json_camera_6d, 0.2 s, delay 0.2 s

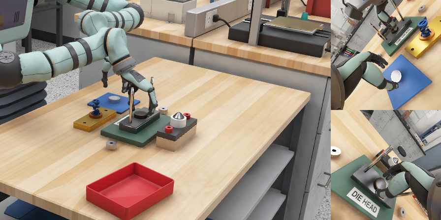R -67 0 1473, -8 92 37, 89 24 -39, 39, tips 13 13 104, 18 65 105, 4 65 105. L -153 -72 1634, -8 92 37, -89 -24 40, 55, tips 13 -6 104, 18 -73 106, 3 -73 106. Base. Camera 619, 8 -92 -38
{"right": {"position": [-0.067, 0.000, 1.473], "rotation": [0.451, -0.301, 0.840, 0.889, 0.235, -0.393], "gripper": 0.039, "thumb": [0.013, 0.013, 0.104], "index": [0.018, 0.065, 0.105], "middle": [0.004, 0.065, 0.105]}, "left": {"position": [-0.153, -0.072, 1.634], "rotation": [-0.454, 0.302, -0.838, -0.887, -0.236, 0.396], "gripper": 0.055, "thumb": [0.013, -0.006, 0.104], "index": [0.018, -0.073, 0.106], "middle": [0.003, -0.073, 0.106]}, "base": [0.000, 0.000, 0.000]}

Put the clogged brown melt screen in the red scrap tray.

{"right": {"position": [-0.067, 0.006, 1.476], "rotation": [0.451, -0.302, 0.840, 0.889, 0.234, -0.393], "gripper": 0.028, "thumb": [0.013, 0.016, 0.104], "index": [0.018, 0.057, 0.106], "middle": [0.004, 0.057, 0.105]}, "left": {"position": [-0.153, -0.072, 1.634], "rotation": [-0.454, 0.301, -0.838, -0.887, -0.235, 0.396], "gripper": 0.054, "thumb": [0.013, -0.005, 0.105], "index": [0.018, -0.073, 0.106], "middle": [0.003, -0.073, 0.106]}, "base": [0.000, 0.000, 0.000]}
